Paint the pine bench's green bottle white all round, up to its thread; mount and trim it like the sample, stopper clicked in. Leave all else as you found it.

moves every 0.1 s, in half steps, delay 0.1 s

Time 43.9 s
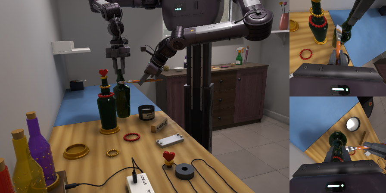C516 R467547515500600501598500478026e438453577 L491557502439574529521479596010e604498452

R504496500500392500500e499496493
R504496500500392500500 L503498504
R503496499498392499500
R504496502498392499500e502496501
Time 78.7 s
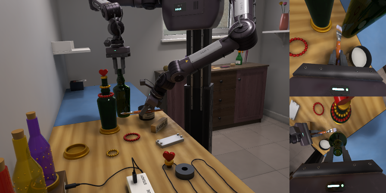C516 R467547514500600501405500531026e437451575 L491594499443578528520480596010e596507462

L503458499
L503458499
L503458499
L503460499
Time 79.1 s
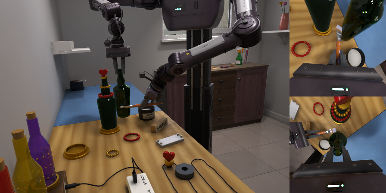C516 R467547515500600501405500531026e437451575 L491586498444578528519480596010e598504458

L503460499
L503458499
L503458499
L504460500
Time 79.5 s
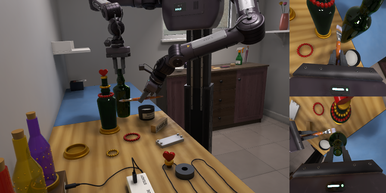C516 R467547515500600501405500531026e437451576 L491577497443578528519480596010e599501455

L502460501
L503458499
L504460500
L504464497
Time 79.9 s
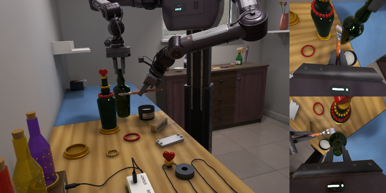C516 R467547515500600501405500531026e437451576 L491568497444578527519480596010e600498453

L505476489
L511494481500502500500
L533526487499500497500
L555552500e538518509
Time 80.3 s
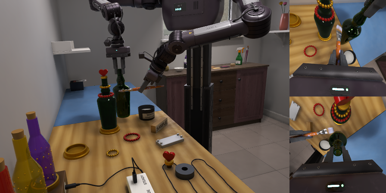C516 R467547514500600500405500531026e437451576 L492565494444578528520480596010e601496451

L568564515499500497500e545524513
R504496502500504500500 L571564523499502493500e536520513
R504496502500526500500 L562548538496510485500
R501496503500552500500 L547528549493516477500
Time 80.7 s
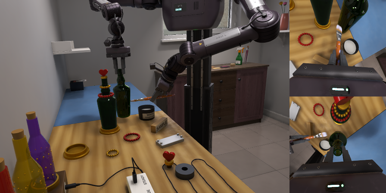C516 R467547514500600500406500534026e438451576 L507579497449581528521480596010e610500453

R499498502500576500500 L532510553493520472500
R499498502500592500500 L522500551493520472500
R504496502500598500500e501496494 L518500546493518472500
R505494503500602500500 L514506540491516472500
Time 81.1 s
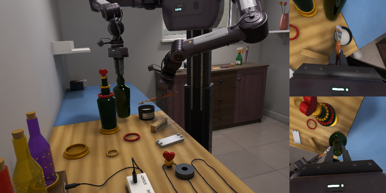C516 R467547514500600500442500582026e438452577 L513581508470590530530479593010e601500454

R506496501500602500500 L508520530490512471500
R504496502500602500500 L500530518487506472500
R502496501500600500500 L496526509490502480500
R502496501500600500500e499498493 L497518505494500488500
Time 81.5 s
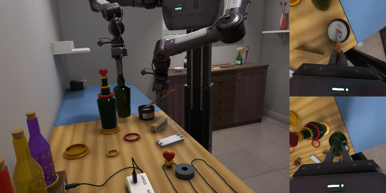C516 R467547515500600500516500599026e438452577 L513586514491597524533480592010e583500460

R504496500500602500500 L504508502498498499500
R507494499500602500500 L509496500502496510500
R506494501500602500500 L512490497507494519500
R504496500500598500500 L513486495510490525500
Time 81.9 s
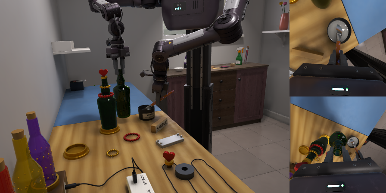C516 R467547515500600500580500560026e437452576 L513588514490597523531481593010e581500462

R502496501500584500500 L513484495511488528500
R502496501500566500500e499496497 L512482497511490528500e546504487
R502496501500536500500 L510486498508492521500e564508486
R502496501500512500500 L508492497506494516500
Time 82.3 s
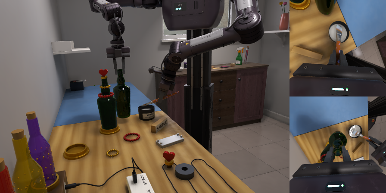C516 R467547514500600500600500506026e438453576 L516584513468590529527479594010e601502455

L504496500
L502496501501500503500
hold
hold
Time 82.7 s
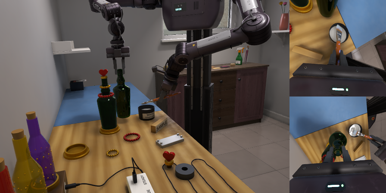C516 R467547514500600500600500504026e437453576 L516584513465589530527479594010e604502455

hold
hold
hold
hold
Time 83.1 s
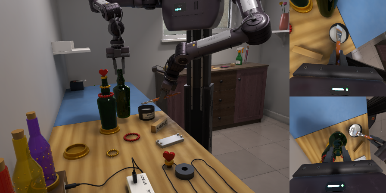C516 R467547514500600500600500505026e437453576 L516584513465589530527479594010e604502455

hold
hold
hold
hold
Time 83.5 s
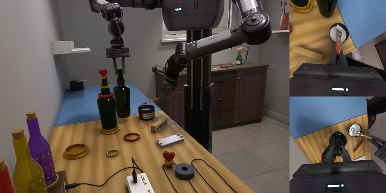C516 R467547514500600500600500505026e437453576 L516584513465589530527479594010e604502455

L499502488500498504500
L491506473502494510500
L479512450503488517500
L465514430505484522500
